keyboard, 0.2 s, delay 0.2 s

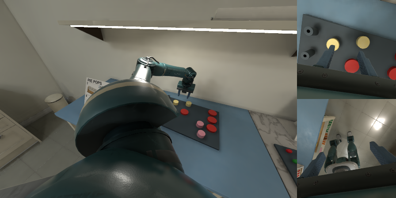R 321 168 -137, 0 100 0, 25 0 -97, 110. L 270 458 615, 9 97 23, 90 2 -44, 57. Base. Head 75 39. Camera 571, 0 62 78, 100 0 0

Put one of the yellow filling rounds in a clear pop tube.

L> d17 f10 e1
